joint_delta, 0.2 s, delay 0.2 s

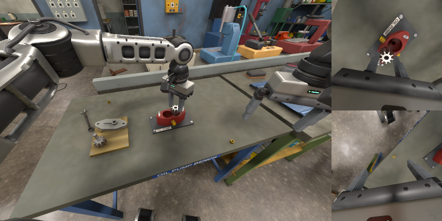R joints 91 63 -68 122 -77 109 -107, 350 -250 170, 0 0 -100, 20 98 0, 110. L joints 102 12 -102 80 104 -84 29, 472 9 89, 0 0 -100, 60 80 0, 39. Torso joints 395. Base. Head 7 43. Camera 122 9 393, 72 8 -69, 11 -99 0

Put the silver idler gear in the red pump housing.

L484501493504485514503462 B500500500
